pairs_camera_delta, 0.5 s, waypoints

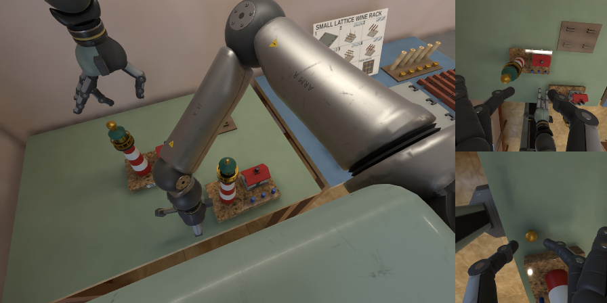R -98 210 661, -1 52 86, -26 -83 50, 42, tips 0 -31 145, 23 103 129, 0 29 147, -23 99 132. L -260 -138 522, -1 54 84, 93 -30 20, 55, tips 0 37 145, 23 -102 129, 0 -36 147, -23 -103 129. Base. Head -21 57. Camera 1530, 0 -54 -84

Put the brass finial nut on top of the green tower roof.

R: position x=+1 y=+11 z=+20 rotation rx=+0.5 ry=+0.0 rz=+0.0 grip=-12 thumb thumb_x=+0 thumb_y=+7 thumb_z=-2 index index_x=+0 index_y=-1 index_z=+1 middle middle_x=+0 middle_y=-11 middle_z=-2 ring ring_x=+0 ring_y=+2 ring_z=-2 | L: position x=+0 y=+0 z=+0 rotation rx=+0.0 ry=-0.1 rz=+0.0 grip=+1 thumb thumb_x=+0 thumb_y=+1 thumb_z=+0 index index_x=+0 index_y=+0 index_z=+0 middle middle_x=+0 middle_y=+0 middle_z=+0 ring ring_x=+0 ring_y=+1 ring_z=+1 | base forward=+0 left=+0 turn_left=+0.0
